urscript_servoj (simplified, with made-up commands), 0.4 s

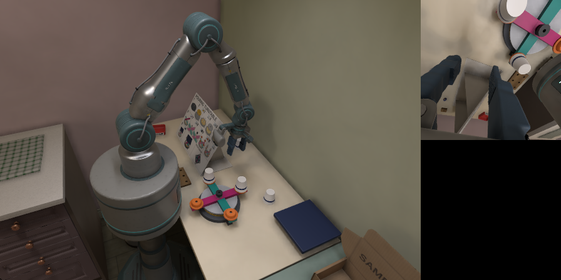R joints -14 35 122 15 31 -111, 426 135 197, -16 9 -98, -92 -39 11, 57. Torso joints 337. Base. Camera 173 -822 1022, 13 78 -61, 99 -16 0
servoj([-0.2515, 0.6137, 2.1314, 0.2560, 0.5429, -1.9392])
rq_move(93)
set_torso([0.337])
set_base([0.000, 0.000, 0.0000])

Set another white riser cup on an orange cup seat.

servoj([-0.2627, 0.6255, 2.0803, 0.3004, 0.5388, -1.6535])
set_base([0.000, 0.000, -0.0001])
